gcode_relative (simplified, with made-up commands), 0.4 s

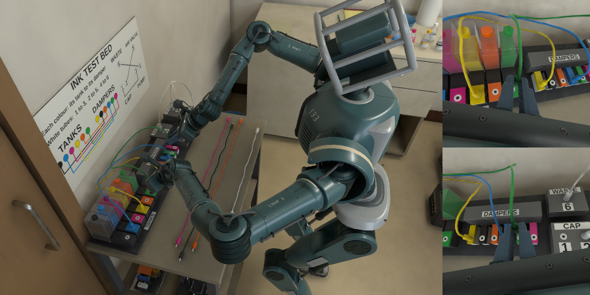R 598 12 109, 71 13 -70, 18 -98 0, 10. L 596 208 108, 67 -24 -70, -34 -94 0, 10. Base. Camera 142 836 986, 22 -67 -71, -96 -28 -3

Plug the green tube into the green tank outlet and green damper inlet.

T1 G91 G1 X-2.9 Y1.4 Z-22.8 A0.0 B0.0 C0.0 S0.0
T2 G91 G1 X-3.1 Y0.1 Z-21.4 A0.0 B0.0 C0.0 S0.0
